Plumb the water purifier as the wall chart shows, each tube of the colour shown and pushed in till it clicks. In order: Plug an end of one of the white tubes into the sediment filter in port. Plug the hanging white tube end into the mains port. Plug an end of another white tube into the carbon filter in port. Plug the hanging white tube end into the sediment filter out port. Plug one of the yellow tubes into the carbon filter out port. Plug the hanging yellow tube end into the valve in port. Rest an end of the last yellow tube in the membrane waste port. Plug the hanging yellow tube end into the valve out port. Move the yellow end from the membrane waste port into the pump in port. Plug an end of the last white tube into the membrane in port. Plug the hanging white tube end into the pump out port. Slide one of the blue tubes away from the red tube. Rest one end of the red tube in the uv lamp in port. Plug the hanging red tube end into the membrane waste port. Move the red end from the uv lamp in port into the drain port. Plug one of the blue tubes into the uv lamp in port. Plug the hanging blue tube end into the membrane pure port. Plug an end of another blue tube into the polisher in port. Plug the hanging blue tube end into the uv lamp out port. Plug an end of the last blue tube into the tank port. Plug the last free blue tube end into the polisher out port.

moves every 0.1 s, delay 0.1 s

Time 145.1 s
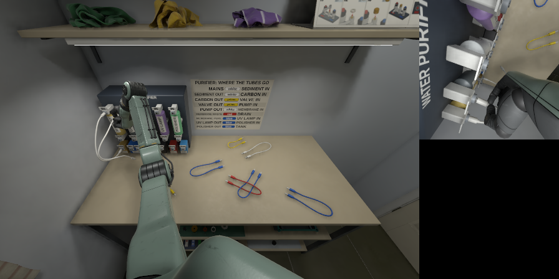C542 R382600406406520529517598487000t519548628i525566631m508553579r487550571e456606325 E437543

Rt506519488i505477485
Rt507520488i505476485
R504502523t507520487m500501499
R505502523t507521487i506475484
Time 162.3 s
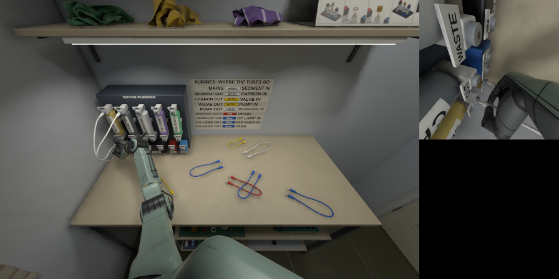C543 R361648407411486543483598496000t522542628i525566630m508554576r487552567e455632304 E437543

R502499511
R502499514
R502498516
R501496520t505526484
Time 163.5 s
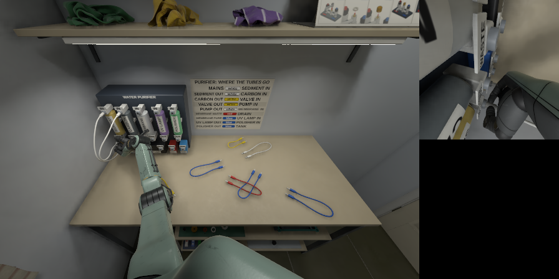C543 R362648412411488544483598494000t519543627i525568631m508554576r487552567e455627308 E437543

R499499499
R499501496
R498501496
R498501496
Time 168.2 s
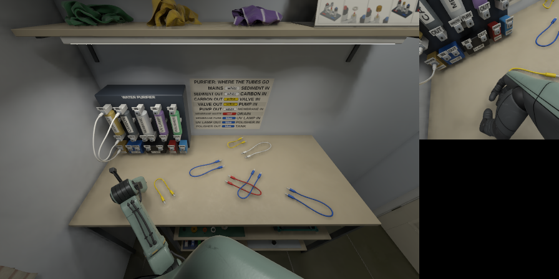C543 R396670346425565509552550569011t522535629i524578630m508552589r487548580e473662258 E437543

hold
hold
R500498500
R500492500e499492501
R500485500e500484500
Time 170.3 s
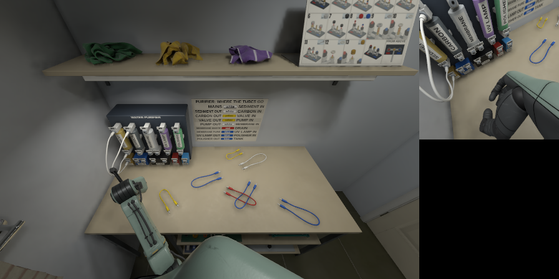C543 R396670346425565509552550569011t522535629i524578630m508552589r487548580e473662258 E437543

hold
R507504499499500496500
R516509499498499491500
R527516499496498486500
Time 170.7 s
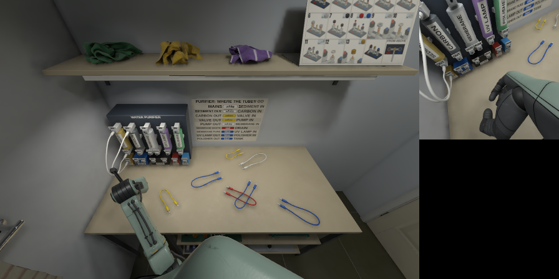C543 R399672346428569508554548569011t522535629i524578630m508552589r487548580e473662259 E437543

R537523498495498480500
R543527498494498477500
R546528497494498476500
R547529497494498475500
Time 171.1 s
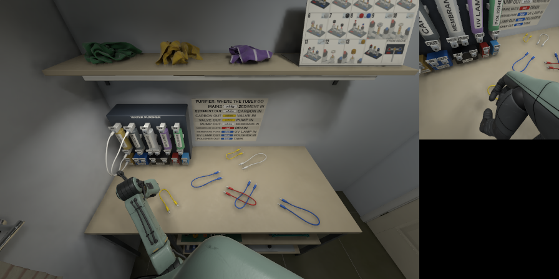C543 R416683345451587500564536567011t522535629i524578630m508552589r487548580e473662259 E437543

R547529497493498475500
R547529496493498475500
R547528496494498475500
R546527496494498475500
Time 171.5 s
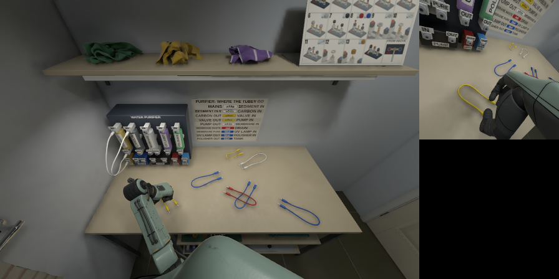C543 R439696342486598489572518567011t522535629i524578630m508552589r487548580e475662259 E437543

R542525497494498477500
R532519497496498483500
R520512498497499489500
R510506499499499494500
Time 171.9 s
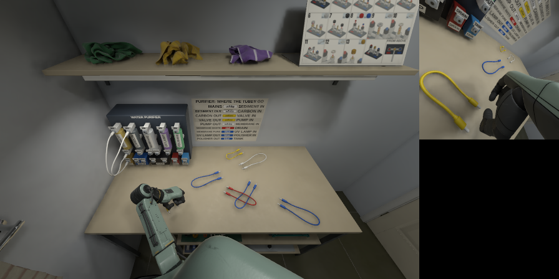C543 R456706341514597482573502568011t522535629i524578630m508552589r487548580e476663257 E437543

hold
hold
hold
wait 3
R497504503500501500500
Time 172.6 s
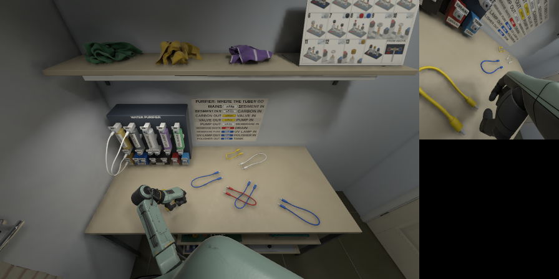C543 R458707341518597481573500569011t522535629i524578630m508552589r487548580e476663257 E437543

R493510506
R489515509500502500500
R487518511500502500500
R491518509500501500500
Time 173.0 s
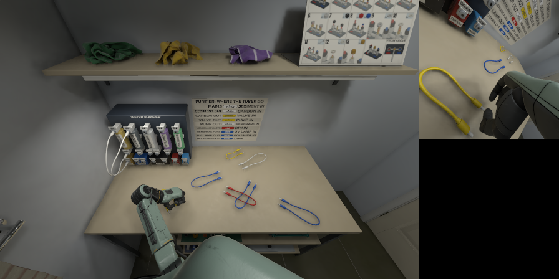C543 R455711343518597481574500567011t522535629i524578630m508552589r487548580e474662260 E437543

R495515505
R499511501
R500507500
hold
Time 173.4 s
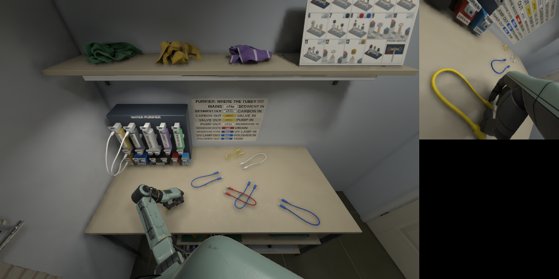C543 R452717346517596480575500567010t521536628i524578630m508552589r487548580e472660263 E437543

hold
Rt501500500i500500501
Rt500504500i500496501
hold
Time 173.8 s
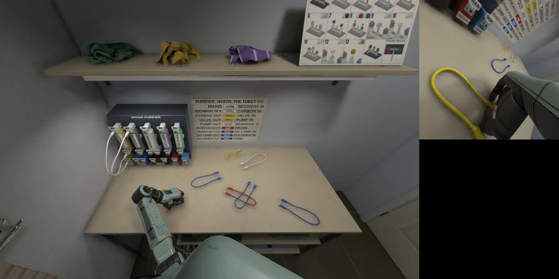C543 R452718346517597481575500566010t522536628i523577629m508552589r487548580e472661263 E437543

hold
Rt500502500i500496501
hold
Ri500496501
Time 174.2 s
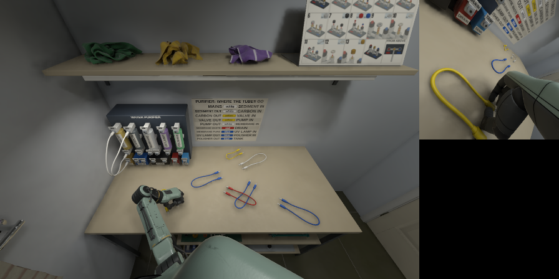C543 R452718346517597481575499566004t522539629i524573629m508552589r487548580e472661263 E437543

Rt500502500i500496501
Rt500499500i500499501
Rt501503498i501498499m500500499r500500499
Rt501508496i501493497m500500496r500500496
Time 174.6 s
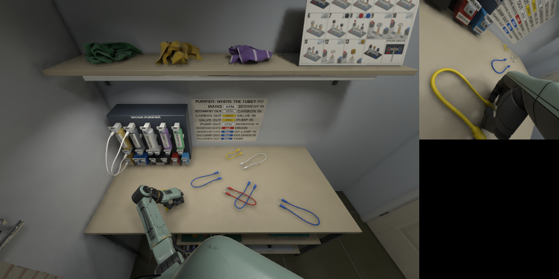C543 R452718346517597481575500566002t522540629i524570630m508552589r487548580e472661263 E437543

Rt502512494i502490495
Rm500500496r500500496
Rt501511496i502489496m500500496r500500497
Rm500500496r500500497
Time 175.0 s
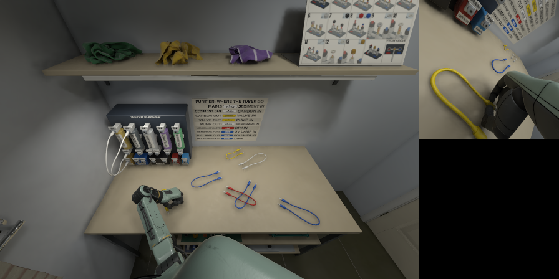C543 R452718346517597481575500566000t523543627i525570629m508552585r487548576e472661263 E437543

Rm500500496r500501497
Ri502489495m500500496r500501497
R500502499
R500498499m500501497r500501497
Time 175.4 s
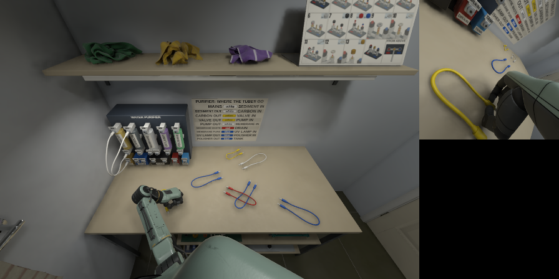C543 R452718346517597481575499566000t522543627i525570630m508553579r487549571e472661263 E437543

R500491499
R499480500499496500500t501508497i501490495m500501498r500501498
R499470499499490500500t501504498i500494497r500501498
R500464499499482501500t501503499i500495498r500502499
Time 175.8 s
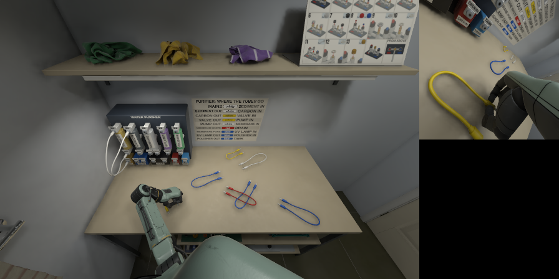C543 R452713346518597481573500568000t522543628i525569630m508554576r487550568e472661262 E437543

R500462499499475501500t501504498i501495497
R500459499499470500500t501506497i501494496
R500458499499469500500t501508497i501492496
R500458499499469501500t502509496i502492495
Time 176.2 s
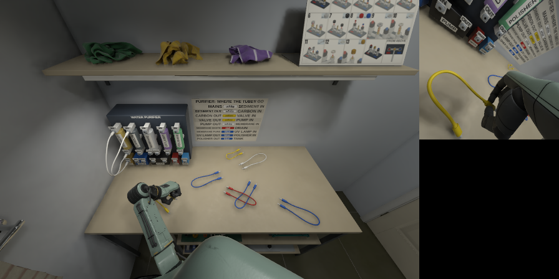C543 R452696346523596487544502590001t522542628i524569630m508554576r487552567e477663256 E437543

R499460498499469501500t502510496i502490495
R499469497499469501500t501511495i502489494
R499480497499468501500t501511495
R498498496499468500500t501512495i502488494
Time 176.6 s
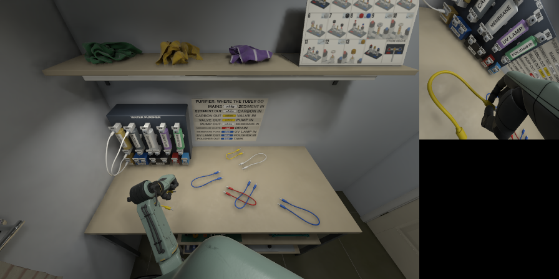C543 R452680345525597498498503600000t522542628i524569630m508554576r487552567e481664253 E437543

R497514496499469500500t502512495
R496528497499469501500
R493536500499469501500
R491539506499469501500
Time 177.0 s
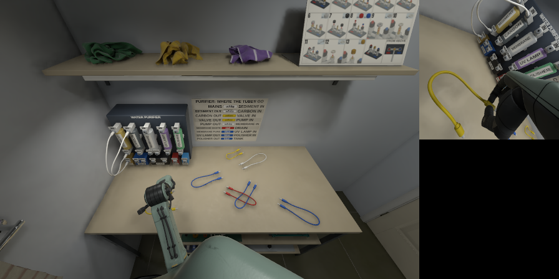C543 R450684344524597508451505587000t522543628i524569630m508554576r487552567e487665246 E437543

R489538513500469501500
R487534520501469502500
R486531524501469502500
R485529526501469502500
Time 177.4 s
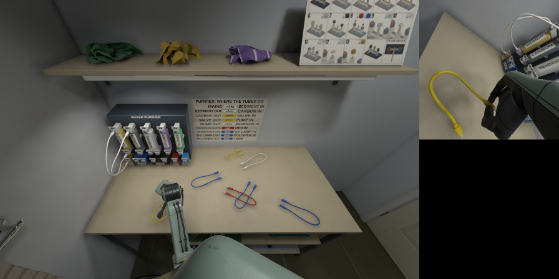C543 R445700350517597518416504554000t522543628i524569630m508554576r487552567e487665248 E437543

R485527527501469502500
R486524525501473502500
R488521523501478502500
R489517519500486501500
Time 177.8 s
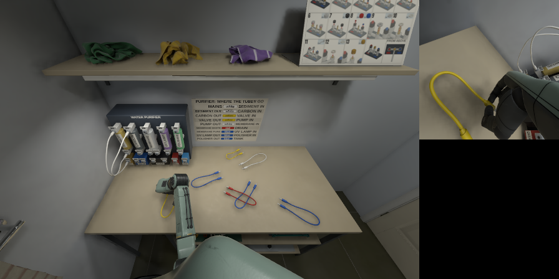C543 R437712363503597525400501508000t522543628i524569630m508554576r487552567e484660269 E437543

R490512516500494500500
R492508511
R495504506i503487493
R498502502t501510496i502489494
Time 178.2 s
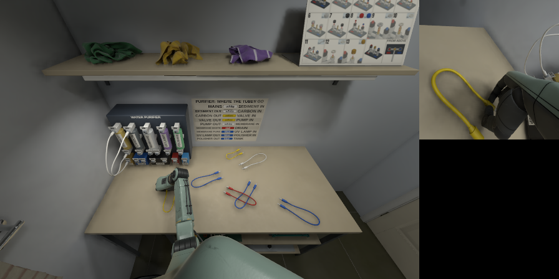C543 R434717369501597526400501499000t522543628i524569630m508554576r487552567e482658276 E437543

Rt501505498i501492496
R500500500t501504499i501494497
hold
hold
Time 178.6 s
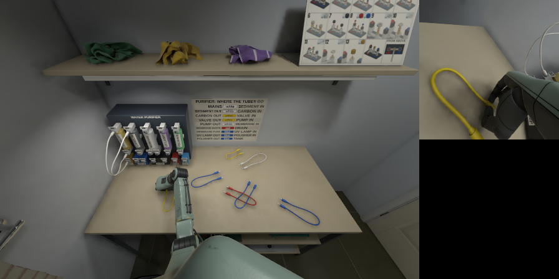C543 R433717370500597526400501499001t522542629i525569630m508554576r487552567e482657277 E437543

hold
hold
Rt500503499i500497498
Rt500500499i500499500
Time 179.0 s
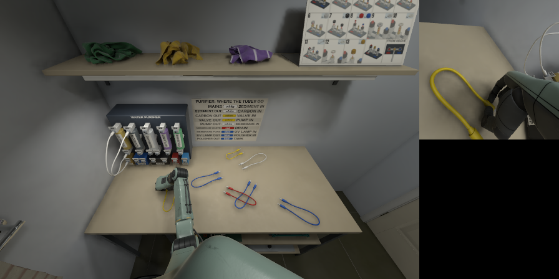C543 R433717370500597526400501499001t522542629i526569630m508554576r487552567e482657277 E437543

Rt500499500i500501500
hold
Rt500499500i500501500
Ri500502500
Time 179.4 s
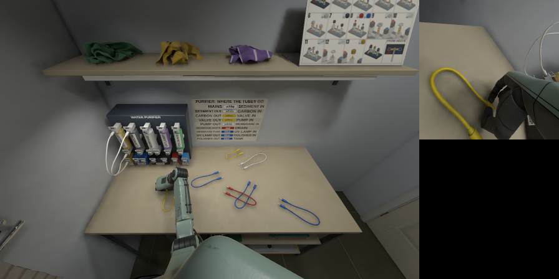C543 R433717370500597526400501499003t522540629i525570630m508554576r487552567e482657277 E437543

Rt500495500i499506500m500500501r500500501
Rt500493500i498509500m500499506r500498505
Rt500495500i498509500m500498509r500499506
Rt500499500i498506500m500498509r500499506
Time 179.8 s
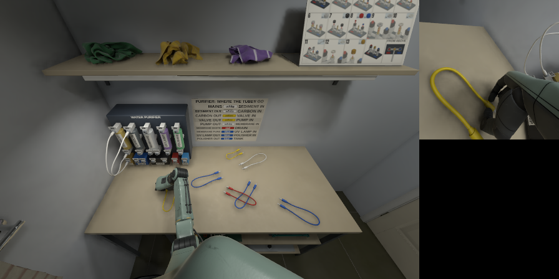C543 R433717370500597526400501499012t522534629i524577630m508553580r487551571e482657277 E437543

Rt500501500m500500507r500499506
Rr500498505
Ri499500501m499501503r500498504
Ri499499501r500499502
